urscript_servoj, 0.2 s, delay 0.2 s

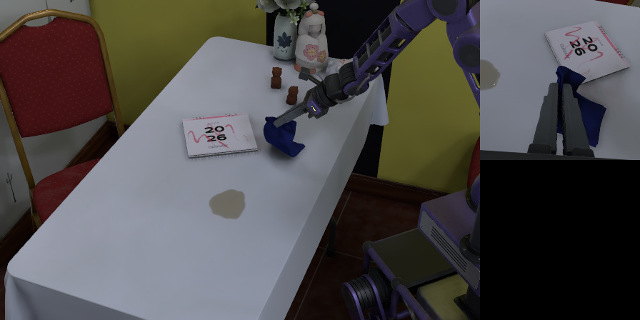R joints -27 28 2 121 133 22 30, 495 340 886, 47 58 -66, 77 -63 -1, 5. Torso joints 45. Camera -931 1037 2003, 73 -30 -62, -39 -92 -1
servoj([-0.4781, 0.4837, 0.0281, 2.1151, 2.3202, 0.3850, 0.5196])
rq_move(239)
set_torso([0.045])

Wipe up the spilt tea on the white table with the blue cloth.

servoj([-0.6232, 0.5371, 0.0617, 2.0460, 2.3799, 0.3584, 0.4741])
rq_move(242)
